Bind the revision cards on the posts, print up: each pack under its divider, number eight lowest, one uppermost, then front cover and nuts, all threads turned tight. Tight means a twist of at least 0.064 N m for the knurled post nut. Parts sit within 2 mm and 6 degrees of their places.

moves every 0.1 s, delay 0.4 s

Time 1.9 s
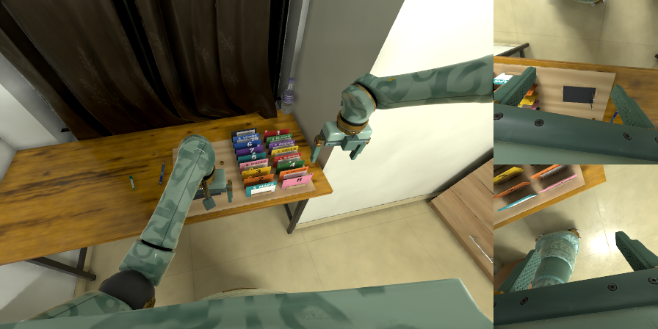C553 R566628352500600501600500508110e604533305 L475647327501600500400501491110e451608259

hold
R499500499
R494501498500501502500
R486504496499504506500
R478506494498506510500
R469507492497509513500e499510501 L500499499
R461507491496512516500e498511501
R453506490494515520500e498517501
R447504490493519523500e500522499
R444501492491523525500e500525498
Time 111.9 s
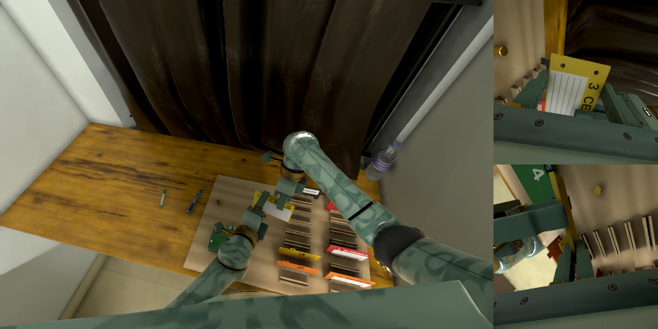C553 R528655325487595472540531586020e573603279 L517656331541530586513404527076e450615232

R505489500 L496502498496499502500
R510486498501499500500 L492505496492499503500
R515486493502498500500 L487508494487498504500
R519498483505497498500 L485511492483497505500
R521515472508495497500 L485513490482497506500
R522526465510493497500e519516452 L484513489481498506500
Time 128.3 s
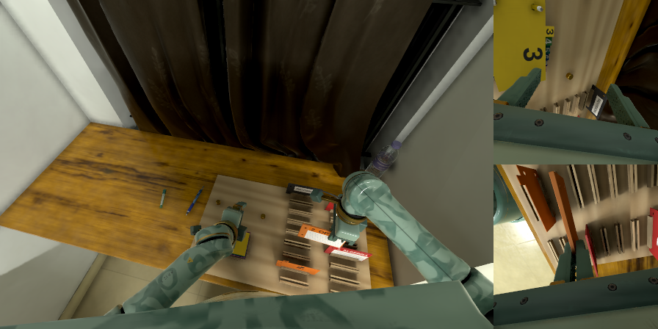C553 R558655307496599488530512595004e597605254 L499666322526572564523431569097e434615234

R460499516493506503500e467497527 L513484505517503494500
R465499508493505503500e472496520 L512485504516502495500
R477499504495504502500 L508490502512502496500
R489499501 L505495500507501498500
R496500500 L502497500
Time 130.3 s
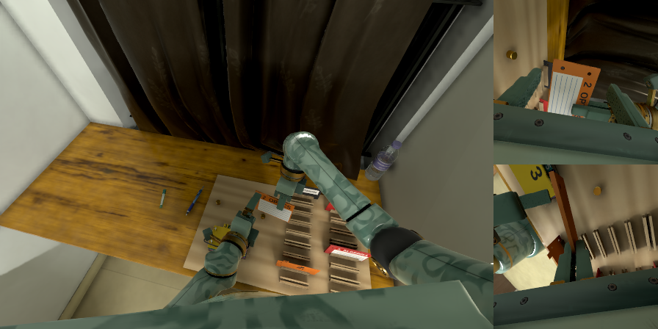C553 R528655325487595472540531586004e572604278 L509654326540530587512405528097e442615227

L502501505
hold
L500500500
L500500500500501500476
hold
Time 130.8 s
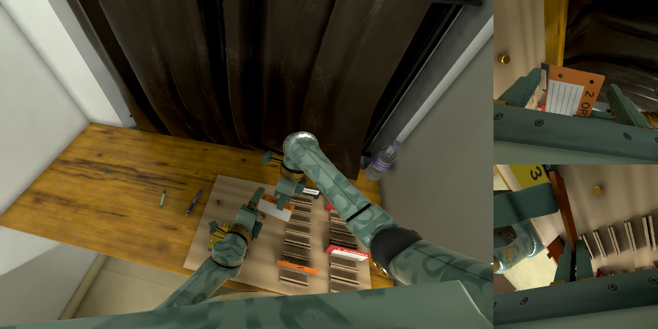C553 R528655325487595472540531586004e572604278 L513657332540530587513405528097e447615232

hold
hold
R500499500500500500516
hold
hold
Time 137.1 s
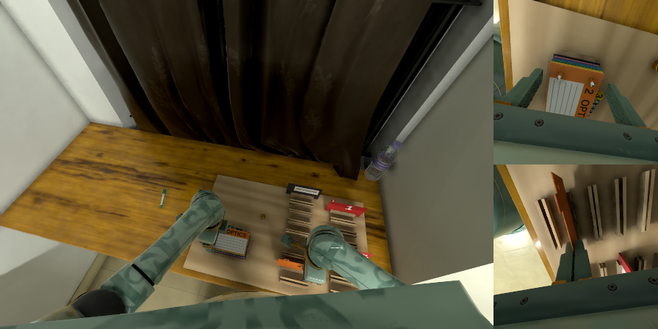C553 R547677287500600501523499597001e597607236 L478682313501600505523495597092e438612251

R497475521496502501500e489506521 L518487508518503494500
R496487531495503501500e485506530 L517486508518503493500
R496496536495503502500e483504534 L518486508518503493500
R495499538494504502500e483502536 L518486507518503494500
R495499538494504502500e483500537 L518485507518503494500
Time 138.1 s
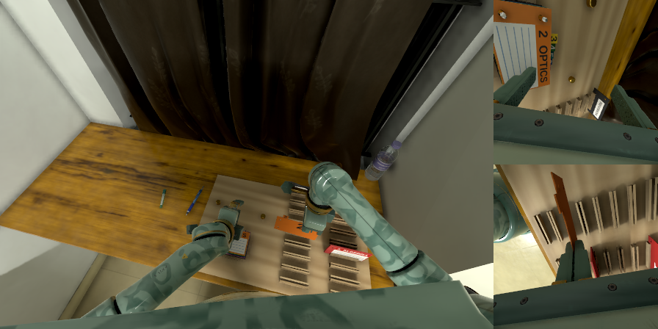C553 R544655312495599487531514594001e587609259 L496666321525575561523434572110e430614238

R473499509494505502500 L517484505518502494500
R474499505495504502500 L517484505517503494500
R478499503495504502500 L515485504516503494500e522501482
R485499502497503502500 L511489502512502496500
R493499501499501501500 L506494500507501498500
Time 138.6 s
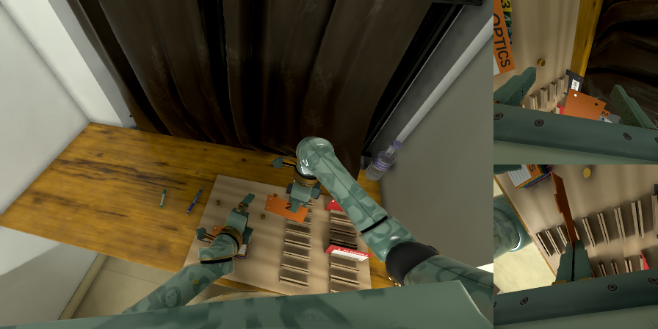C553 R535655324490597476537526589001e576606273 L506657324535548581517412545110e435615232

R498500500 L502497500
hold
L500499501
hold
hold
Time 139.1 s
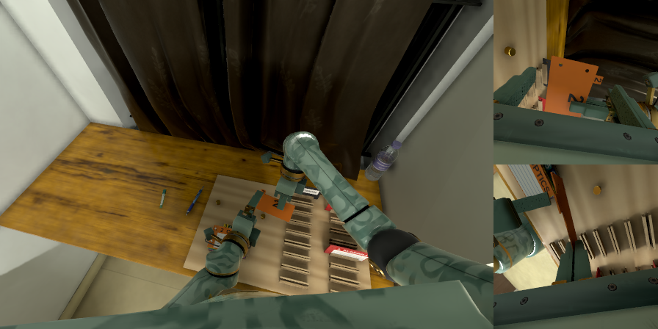C553 R528655325487595472540531586001e570605277 L511653325540531586512405528110e442615226

hold
L502500504
L505502508
L507504513
L508505515501500500500
L507504512
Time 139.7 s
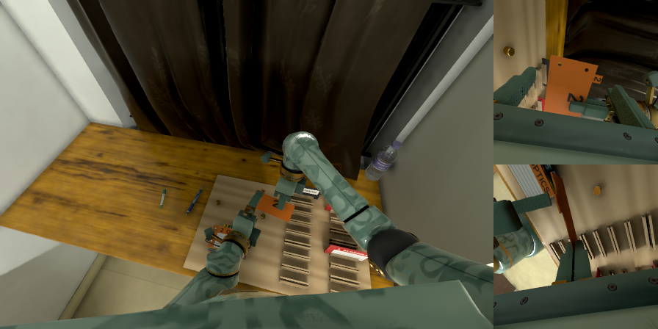C553 R528655325487595472540531586001e570605277 L511653326540530586512405528110e443615226

L504503506
L501501502
hold
hold
hold
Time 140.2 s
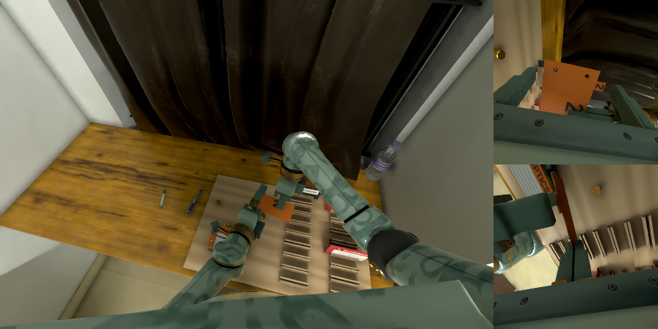C553 R528655325487595472540531586001e570605277 L514655332540529587512404527110e449615231

L500500500500500500477
hold
L500499500
hold
R500500500500500500519 L500499500
hold
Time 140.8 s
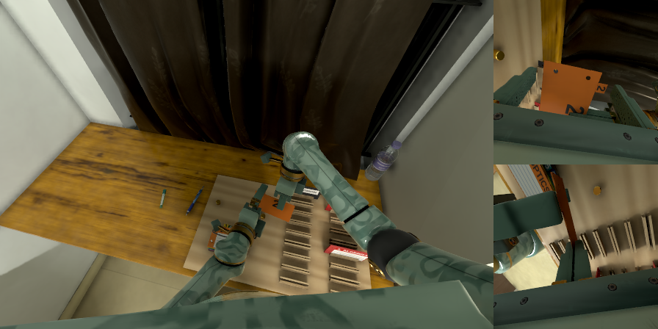C553 R528655325487595472540531586001e570605277 L514655333540530587512404527090e449615231

hold
hold
R500498500
R503493500 L497501499497500501500
R507488500 L494503498494499502500
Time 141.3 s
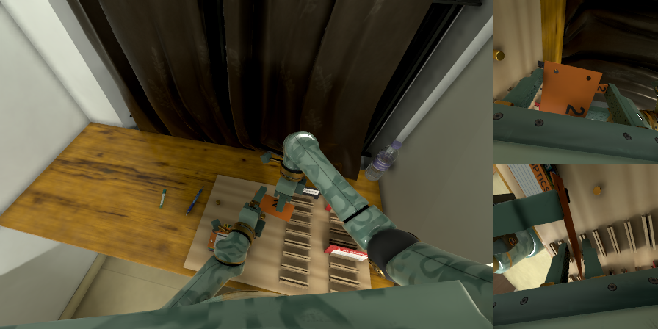C553 R528655325487595472540531586020e570605277 L514655333540530587512404527090e449615231

R514484499501500500500 L490507496490498504500
R523485495502499499500 L487511493486498505500
R533497488503497499500e536499487 L485513491483498506500
R540510482505496498500 L485514490482498506500
R545516478506495498500 L485514490481497506500
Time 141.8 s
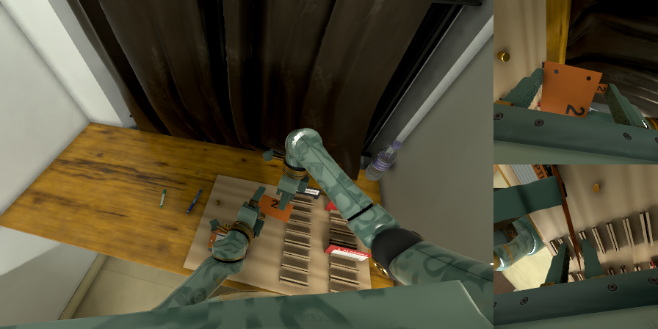C553 R531650325487595473540530587020e574604277 L512656332538538585514407535090e445615233

R547518477506495498500 L484512490481497506500
R547519477507495497500e528502457 L484512490482498506500
R547519477507496497500e526499456 L484512490482498506500
R547519476507496497500e526494457 L483512489482497506500
R547519477507495497500e527490459 L483511489482497506500
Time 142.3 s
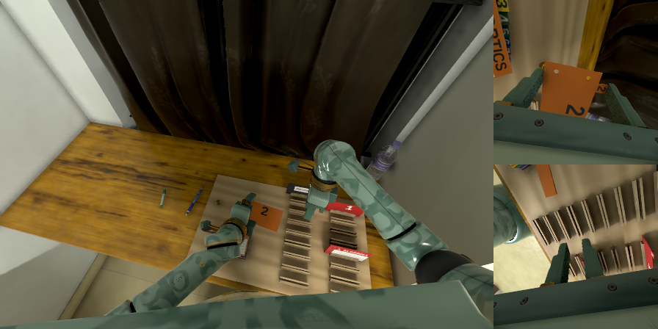C553 R553655316492598481534521592020e593605263 L504663327528567569521426564090e436614239

R546518477507495498500e525487461 L484511490482497506500
R544517478506495498500e523485464 L484511490481497506500
R536514483505496498500 L483510489481497506500
R526510488504497498500 L483510489482497506500
R514505493 L483510489482497506500
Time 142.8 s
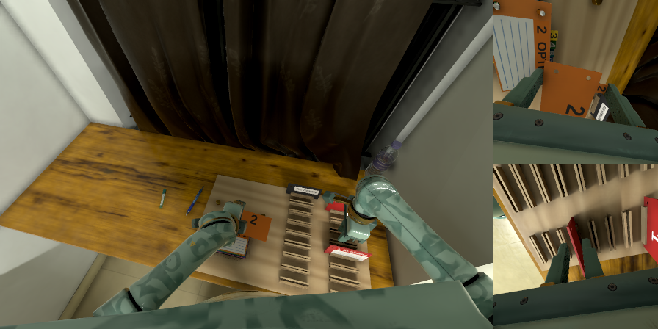C553 R578665304497600494527507596020e607601240 L495670322517588544525453585090e438614243

L484510489483497506500
L486509491485498506500
L489508493488498505500
L493506495493499503500
L497504498
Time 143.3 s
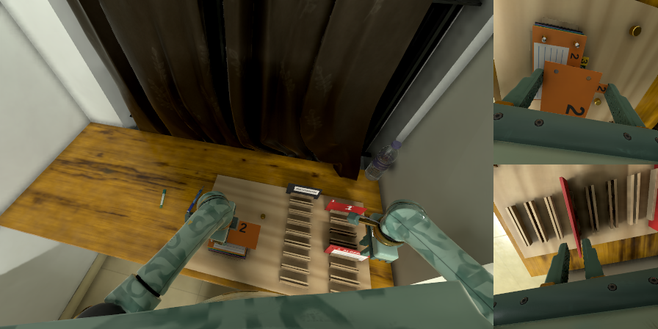C553 R590670298500600500523500597020e613597232 L486676315506599512523487596090e443613248

L499502499499500500500
hold
hold
R500503500 L496500501
R500508500 L492500502
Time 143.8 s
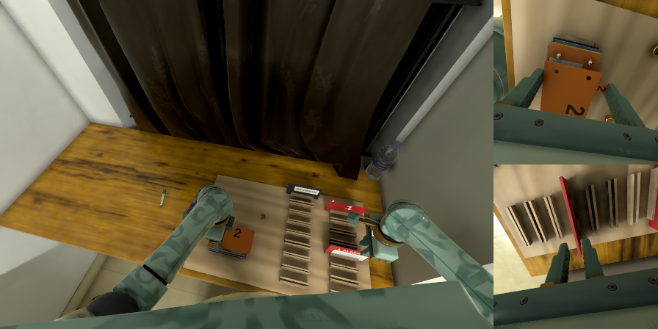C553 R590670298500600500523501597020e613597232 L483679313501600500522499598090e446612252

R499517500501500500500 L489500502501500500500
R499524500 L490501501
R500525500 L494503500
R500522500 L498506501500500501500
R500515499 L500509501
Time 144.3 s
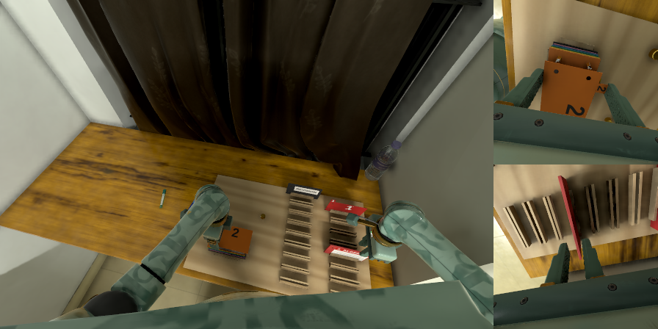C553 R590674298500600500523500597020e611598232 L480679314501600501522499597090e444612251

R500507500 L500510500
L500507499
R500500500 L500505499
L500503500
hold
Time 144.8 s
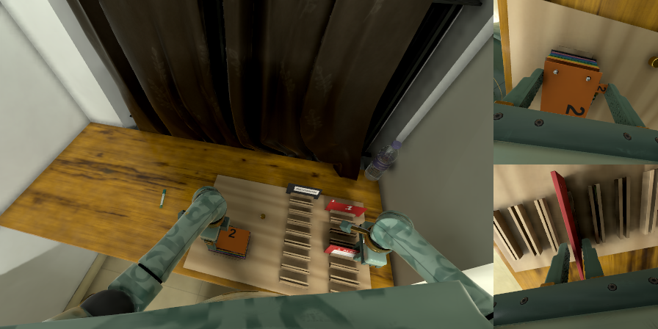C553 R590684298500600500523500597020e607601233 L478683314500600501522499597090e443611252

hold
R500499500500500499480
hold
hold
hold
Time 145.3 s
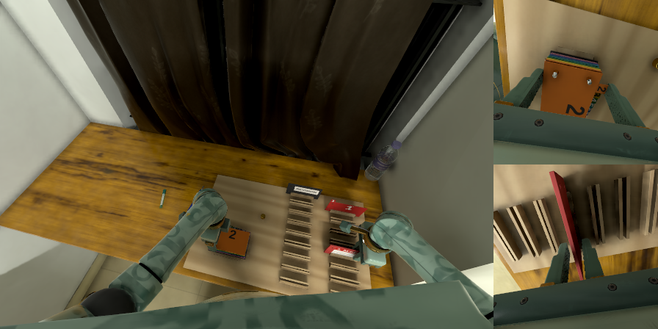C553 R590684298500600500523500597020e607601233 L479684314500600501522499597090e443611253

L499499500500500500516
hold
hold
hold
hold
hold
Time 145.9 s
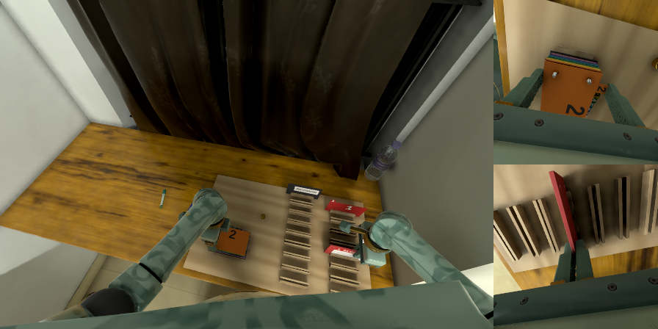C553 R590683298501600500523500597004e607601233 L478684314500600501522499597090e443611253

R500499499
R500493499 L501496500
R500485500e503497496 L502492500502500499500
R500472500e508494495 L507487501506501498500
R499460500 L511483503510502496500
R499453500 L516484504514502495500
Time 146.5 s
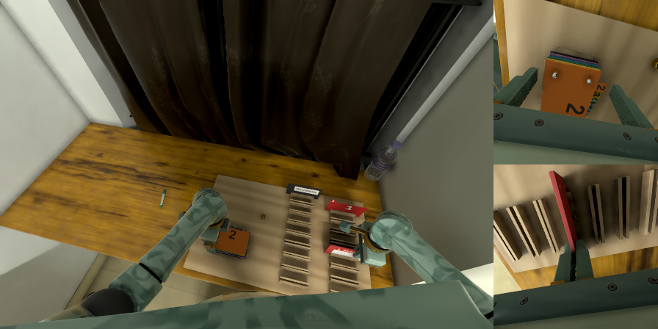C553 R590683298501600500523500597004e608601233 L478684314500600501522499597106e443611253

R496454502499501501500 L519487505517502494490
R486463507498501501500 L520488505518503494500
R475475513497502501500 L520488505518503493500
R465488519495503502500e483515532 L519488505518503493500
R458496523495503502500e473520536 L519487505518503494500
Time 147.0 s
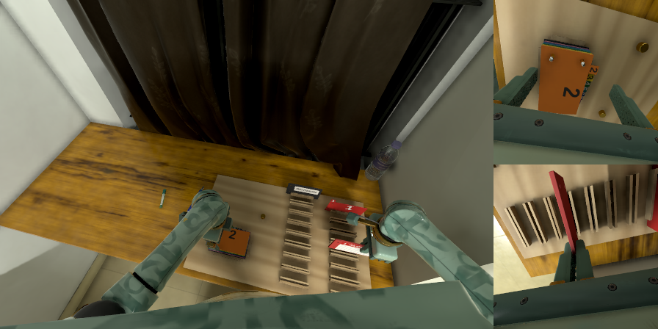C553 R589664298501600501523499597004e615595232 L484676316506598518524481595104e439613245

R455499524495503502500e469519538 L520487505518502494500
R455499523495503502500e468515538 L520487505518502493500
R455499523495504502500e467512537 L520487504518503493500
R455499523496504502500e466509535 L520486504518503494500
R455499523496503502500e465506534 L519485504518503494500
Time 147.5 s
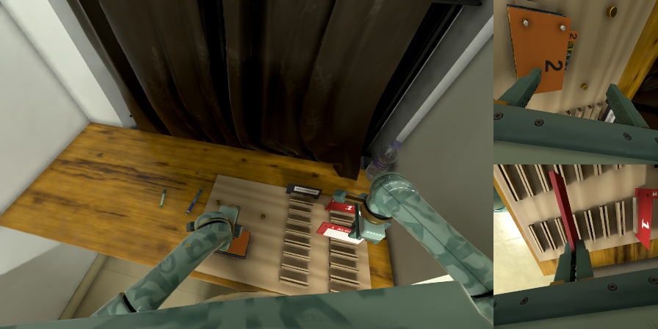C553 R573656307498600494527507596004e606602248 L495670319519585548525448582096e435614238

R456498521495503503500e464502532 L519485504518503494500
R458498517494504503500e465500529 L519485504518502493500
R459499512493505503500e467498525 L519485503518502493500
R464499508493505503500e471497520 L518485502518502494500
R470498505494505503500 L517487502516503495500
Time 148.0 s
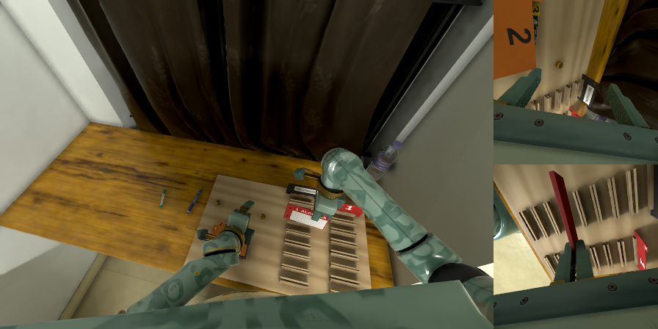C553 R548655320494599484533517593004e587605268 L505662321530562572520422559096e436615233

R481499502496503502500 L512491501512502497500
R491500501498502501500 L507494500507501498500
R497500501
hold
hold
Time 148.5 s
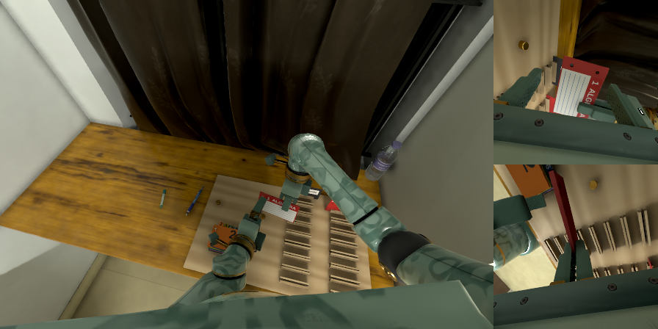C553 R529655325487595473539530587004e573604278 L515655323539534585513406532096e446615225

hold
L502501504501501501500
L504503508
L507504513
L508505516501501500500
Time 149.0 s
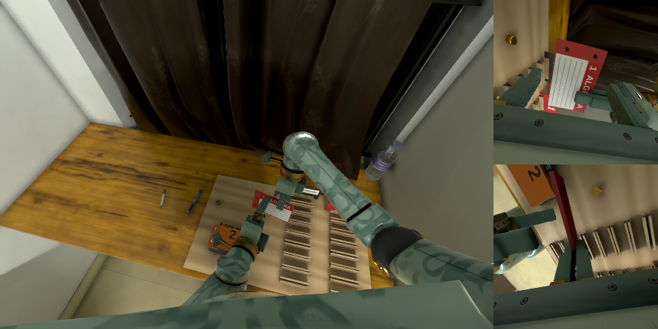C553 R528655325487595472540531586004e572604278 L516654323540530587512405528096e447615224

L506505512e503499517
L503503507e499500512
Le499500506
hold
hold
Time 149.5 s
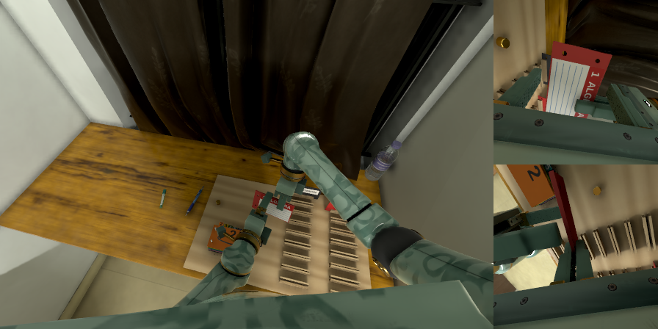C553 R528655325487595472540531586004e572604278 L519657329541529586513404526096e450615232

hold
L500499500500500500477
hold
hold
hold
R500499499500500500516
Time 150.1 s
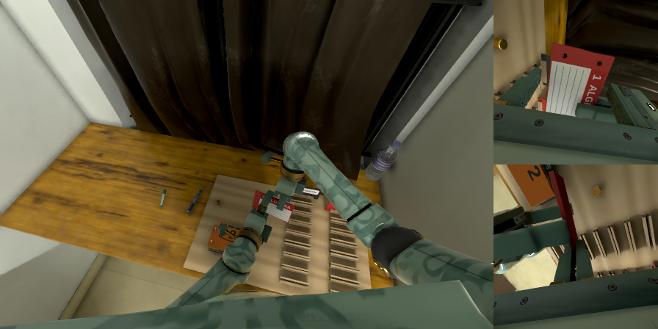C553 R528655325487595472540531586004e572604278 L519657330541529586513404526096e450615233

hold
R500500500
hold
R501496500 L499501499498500501500
R504490500 L496503498496499502500
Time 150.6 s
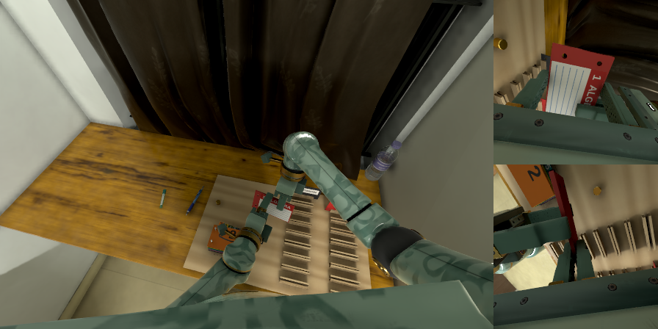C553 R528655325487595472540531586020e572604278 L519657330541529586513404526076e450615233

R511486502 L492504497493498502500
R520484504501499499500 L489507495489498504500
R529489505503498499500 L487510493485498505500
R539502506504497498500e520500491 L485512491482497506500
R547513507505496498500e518503486 L485512490481497506500
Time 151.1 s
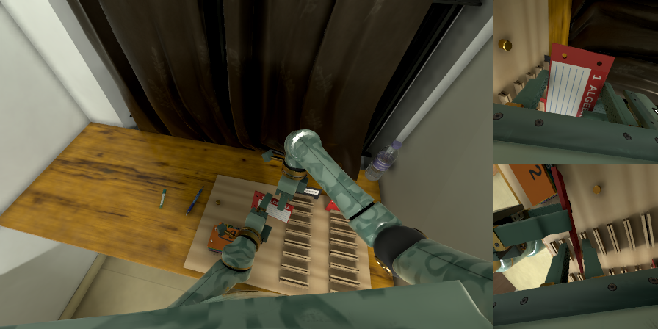C553 R530651326487595472540531586020e575603279 L518658329539535585514406532076e449615232

R552517508506495498500e519502485 L485512490482498506500
R553518508507495497500 L484512490482497506500
R553518508507496497500 L484511490481497506500
R553518509507496497500 L484510490481497506500
R553518509507495497500 L484510490482497506500
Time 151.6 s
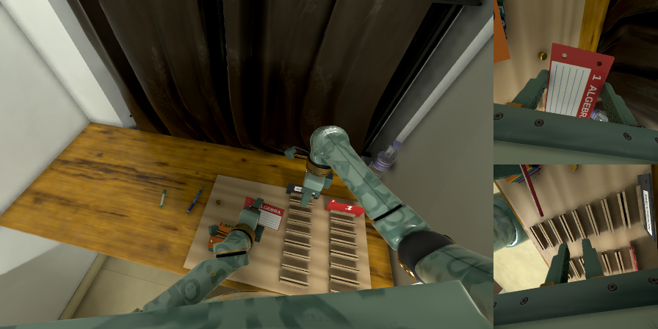C553 R552653329491597479535523591020e586603274 L510664325530563571522423559076e441615237

R553518508507495497500 L484510490482497506500
R553518509508495497500 L483510489482497506500
R548516508507496498500 L483510489482496506500
R540513506506496498500 L484509489482496506500
R528509505504497498500 L484508490482497506500
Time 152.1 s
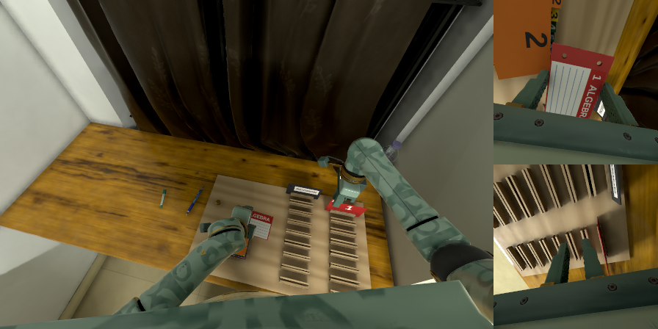C553 R580663334497600491528510595020e597601268 L501670319519586547525449582076e443614239

R514505503502499499500 L483508489482497506500
R504501501 L484508489483497506500
L487508491486498505500
L491508493490498504500e504497512
L495506496494499502500
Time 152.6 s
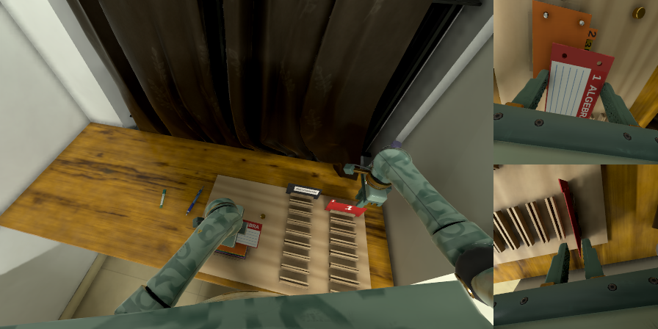C553 R599670337500600499523501597020e603598267 L492675313507598516524482595076e448613244

hold
L499500500
hold
hold
R500503500 L496501501500500501500
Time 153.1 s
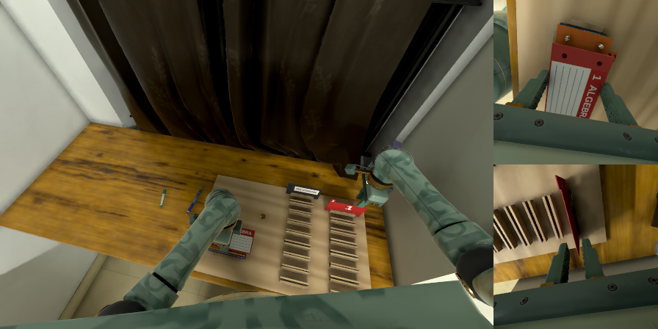C553 R599670337500600499523501597020e603598267 L488678310502600500522500598076e451612248

R499508500501500500500 L492501501501500501500
R498516499 L490501501
R498523498 L490501501
R499525499 L494503501
R500523500 L498506501
R500515500 L500508500
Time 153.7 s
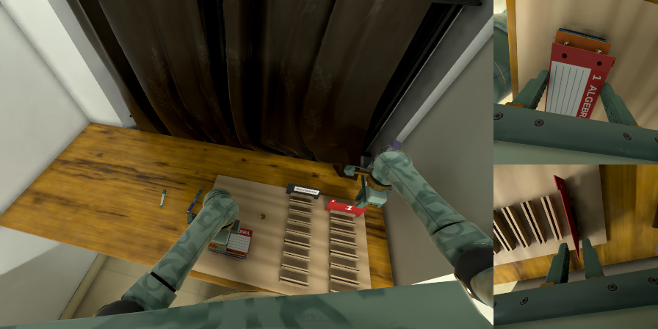C553 R599674337500600500523500597020e602598267 L485679311501600501522499597076e449612248

R500506500 L499509499
R500502500 L499507500
L500504500
L500502500
hold
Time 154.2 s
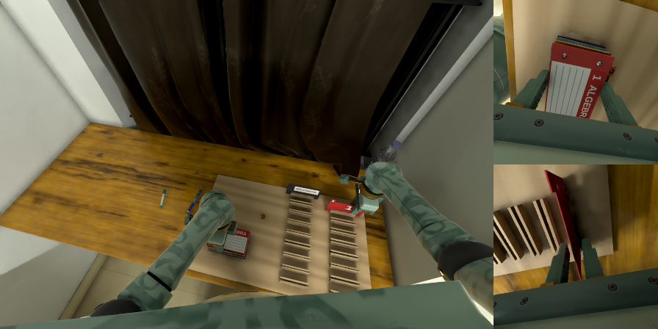C553 R598683337500600500523500597020e597600270 L484682311501600501522499598076e448612249

hold
R500499499500500500480
hold
hold
hold
L500500499500500500516
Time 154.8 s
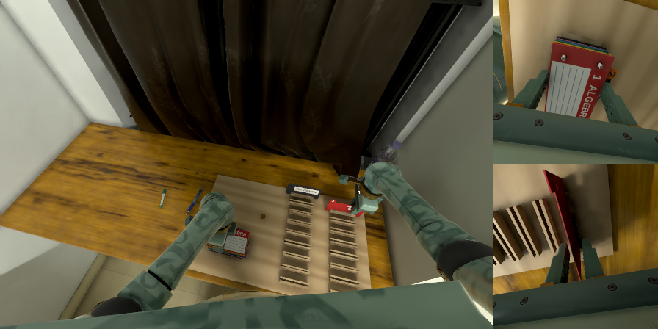C553 R598683337500600500523500597019e597600270 L484684311501600501522499598076e448612249

hold
hold
hold
R500496500 L500497500501500500500
R500490500 L501494501
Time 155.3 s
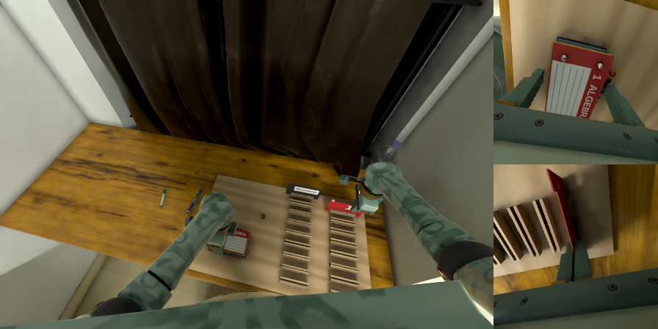C553 R598683337500600500523500597001e597600270 L484684311501600501522499598092e448612249

R500479500 L504489502504500499500
R500465500e511499489 L508484504508501497500
R498456499e513497489 L511483504512502496500
R494452498499500500500 L515486505516503494500
R485457497498501501500 L517488507518503494505
R472469495496503501500 L517488507518503494500
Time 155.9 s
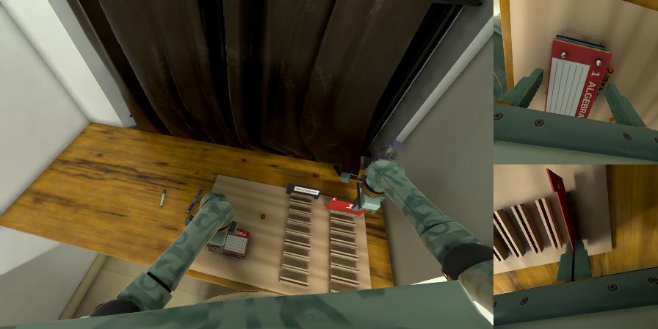C553 R599677337500600500523500597001e601599267 L485680312502600505522494597092e447613246

R461482494494504502500 L517488507518503493500
R454492493494504503500 L516488507518503493500
R452498492494504502500 L517487506518503493500
R452500492494503502500 L517487506518503494500
R452499492494504503500e476508510 L517487506518503494500
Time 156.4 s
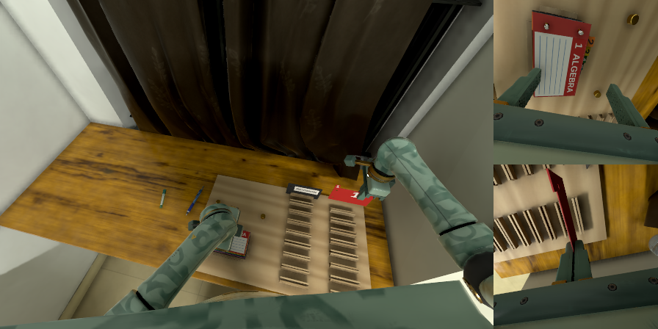C553 R590656335499600497525503597001e603598266 L493673315513593534525464590097e440614239

R452499492494504503500e474508509 L516487506518503493500
R452499492494504502500 L516486506518503493500
R452500491494504502500 L516486506518503494500
R452499492494504503500 L517486505518503494500
R453499492494504503500 L517485505518503493500
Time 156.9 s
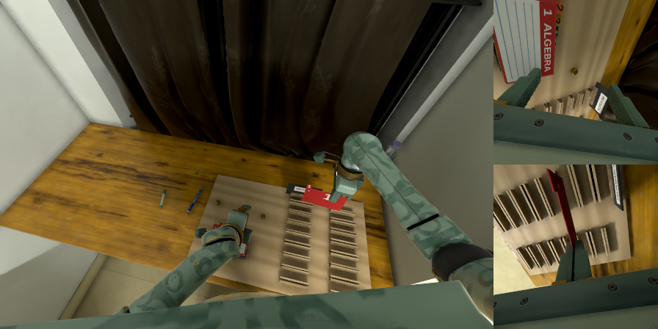C553 R565655331494599487532515594001e591602271 L502666319525575562523434571097e437615234

R456499493494503502500 L516485505518502494500
R460499493495503502500e474502507 L514485504517502494500
R470499495496503502500e479502504 L512488502514502495500
R483500497 L508493501509502497500
R494500499 L505496500
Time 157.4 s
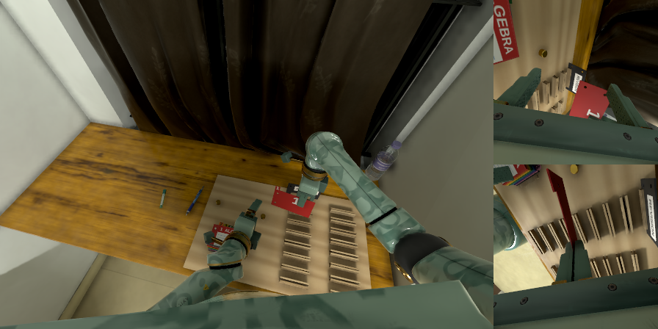C553 R541655327490597477537525589001e581604275 L510659322535550579518414547097e439615230

L502498500502501500500e505499497
R500499499 L500499500
R500499499
hold
L501500502
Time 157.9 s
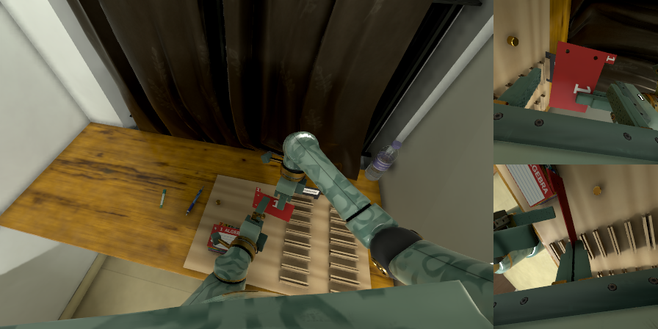C553 R528655325487595472540531586001e572604278 L516654323541530586512405528097e448615223

L503501506500499501500e502501508
L505503511e503501515
L507505516e504500522
L508505515e503499522
L505503509e501499516
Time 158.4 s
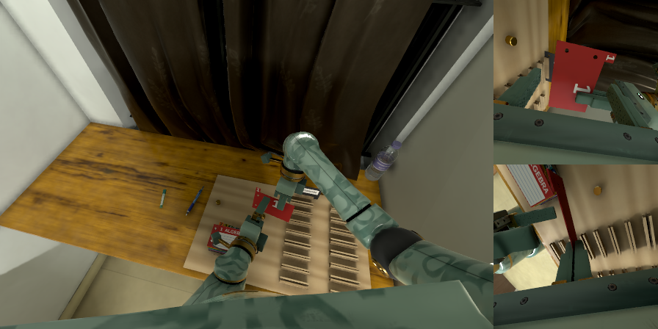C553 R528655325487595472540531586001e572604278 L516655323541530586513405527097e449615224

L502502503e499500508
Le499500503
hold
hold
L500500500500499500476
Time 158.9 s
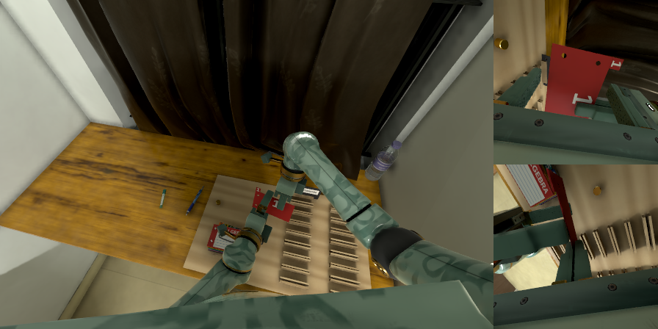C553 R528655325487595472540531586001e572604278 L519657330540530586513405527097e450615233

hold
hold
hold
R500500500500500500519
hold
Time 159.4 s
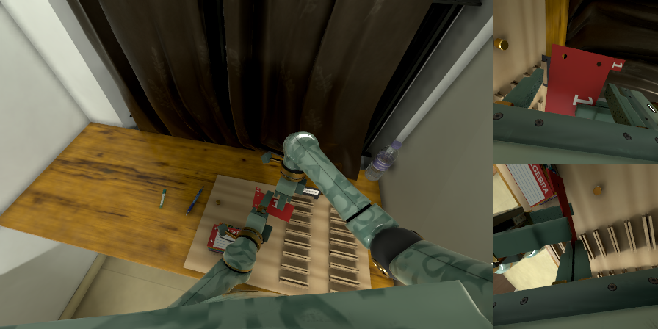C553 R528655325487595472540531586001e572604278 L519657330540530587513405527076e450615233

L500499500
hold
R500498500 L499500500499500500500
R503493500 L497502499497500501500
R507488502 L495503497495499502500
R513485506501499499500 L490506495490498503500
